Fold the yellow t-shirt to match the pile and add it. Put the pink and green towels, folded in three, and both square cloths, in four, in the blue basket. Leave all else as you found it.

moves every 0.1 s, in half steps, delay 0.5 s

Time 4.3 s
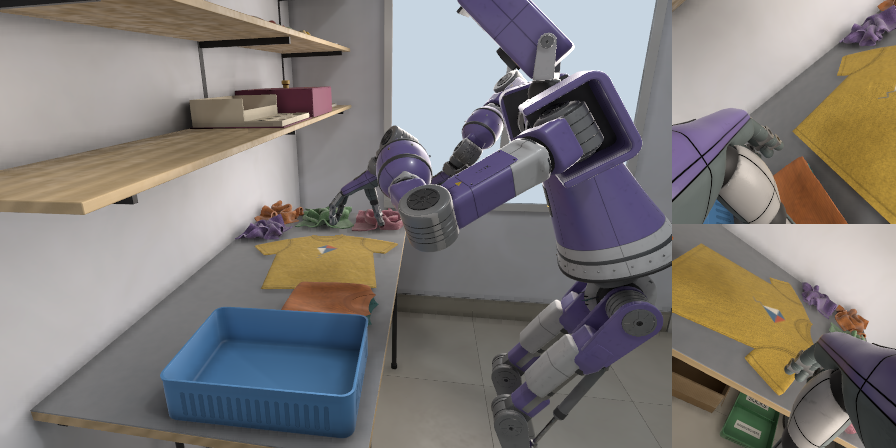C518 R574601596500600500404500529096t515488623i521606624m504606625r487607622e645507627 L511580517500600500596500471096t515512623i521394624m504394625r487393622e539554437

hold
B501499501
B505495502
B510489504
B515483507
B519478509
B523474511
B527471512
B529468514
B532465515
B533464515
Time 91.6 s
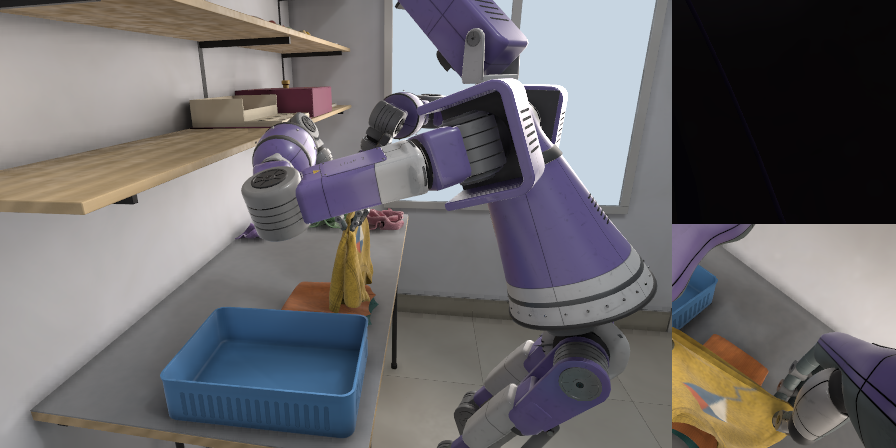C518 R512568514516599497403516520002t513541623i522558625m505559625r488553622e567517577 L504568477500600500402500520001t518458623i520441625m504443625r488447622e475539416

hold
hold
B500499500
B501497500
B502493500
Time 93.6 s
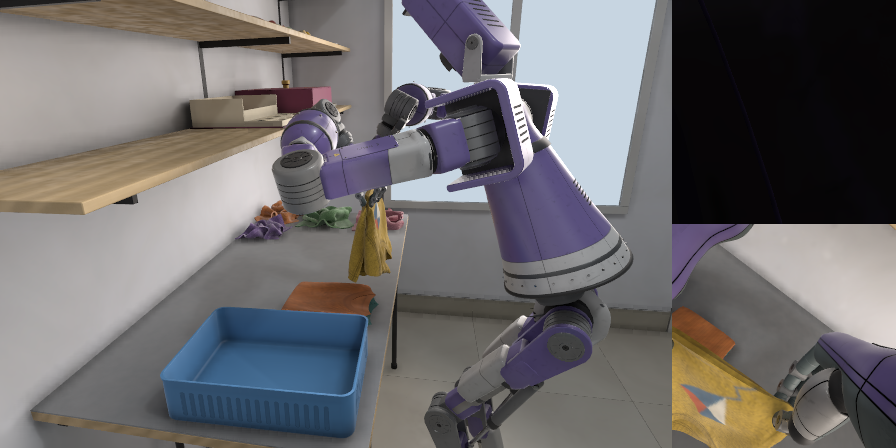C518 R524565546516599497403517519002t513541623i522558625m505559625r488553622e577515609 L516564508501600500402501520001t518458623i520441625m504443625r488447622e484537448

B509469500
B508473500
B507476501
B506479501
B505483500
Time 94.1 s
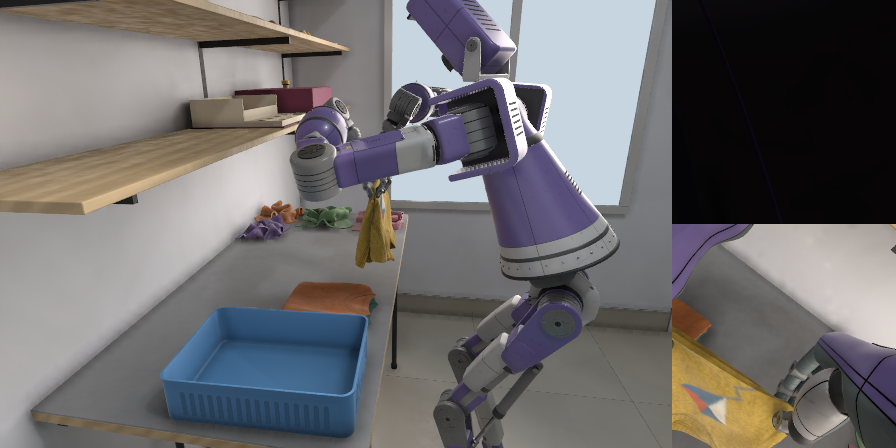C518 R529565565516599497403517519002t513541623i522558625m505559625r488553622e583515629 L522564528501600500402501520001t518458623i520441625m504443625r488447622e490537468

B504488500
B502493500
hold
hold
hold
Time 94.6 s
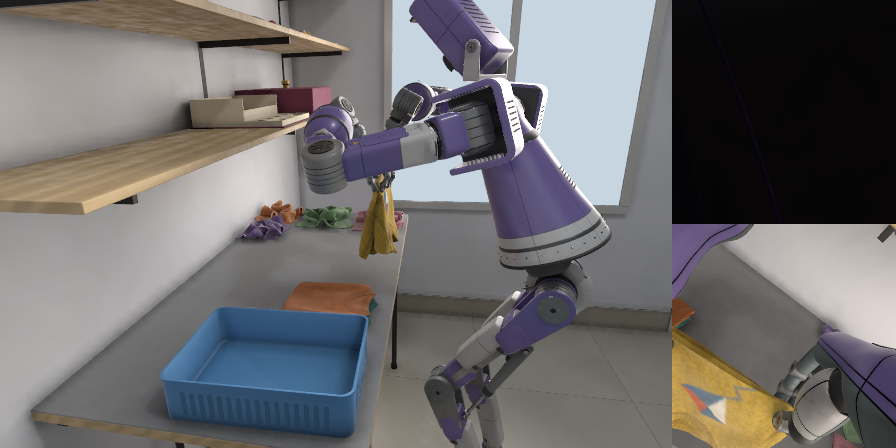C518 R533565578516599497403517519002t513541623i522558625m505559625r488553622e586515641 L525564540501600500402501520001t518458623i520441625m504443625r488447622e493537480

hold
hold
hold
hold
hold
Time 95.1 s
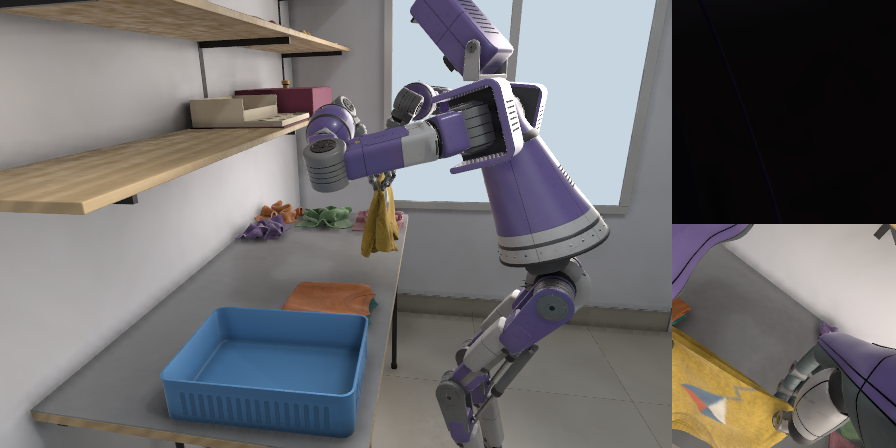C518 R533565579516599497403517519002t513541623i522558625m505559625r488553622e586515643 L526564541501600500402501520001t518458623i520441625m504443625r488447622e494537482

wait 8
R513516498499500496500 L514518497
R527534495498500493500 L528536493
R530542494498502493500 L531542492
R528542493498500493500 L530540494
R525540494 L527540495
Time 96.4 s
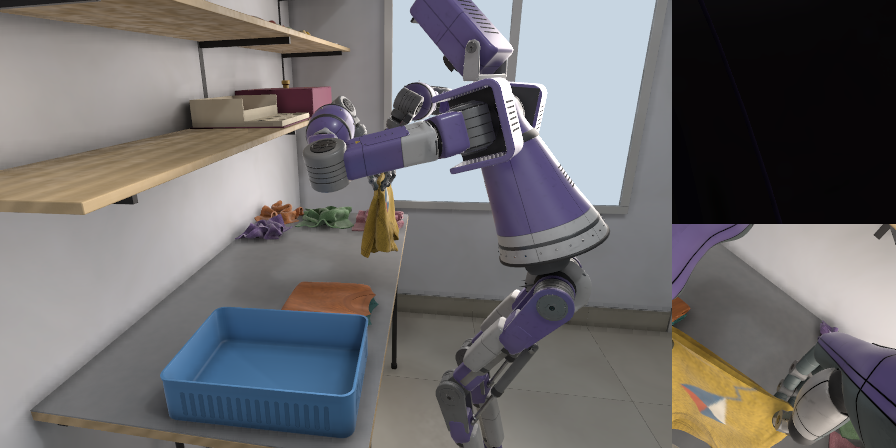C518 R533565579516599497403517519002t513541623i522558625m505559625r488553622e586515643 L526564542501600500402501520001t518458623i520441625m504443625r488447622e494537482

R525540496499500496500 L525540496
R522540497 L521540495
R518540496 L518540496
R518542496 L518542496
R516544497e506522502 L518544496499502502500
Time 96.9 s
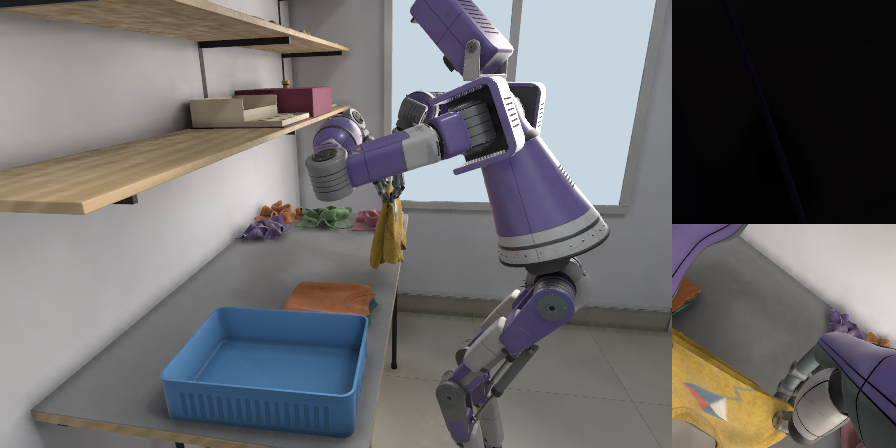C518 R541575578522597496404522519002t513541623i521558625m505559625r488553622e587521644 L533575540500600500402500520001t518458623i520441625m504443625r488447622e495543480

R514540497 L514538497
R509532499 L507530498502500501500
R500522500 L498522499
R489510502 L489512502
R479504505 L479504505e496492499
